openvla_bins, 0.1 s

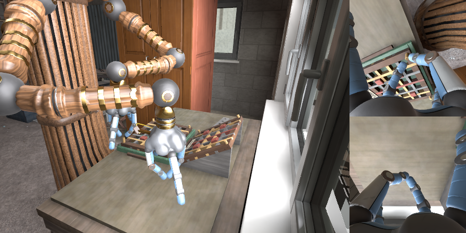R -27 194 697, 0 93 38, 94 -13 32, 0, tips 0 -9 178, 131 0 169, 0 8 178, -131 0 169. L -238 77 953, 0 93 38, -100 -3 8, 14, tips 0 17 179, 139 0 163, 0 -17 178, -140 0 162. Base. Camera 531, -1 -93 -38

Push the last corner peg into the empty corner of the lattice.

128 128 128 128 128 128 0 128 128 128 128 128 128 128 128 128 128 128 128 128 128 128 128 128 128 6 128 127 128 128 128 128 128 129 128 128 128 128 128 128 128
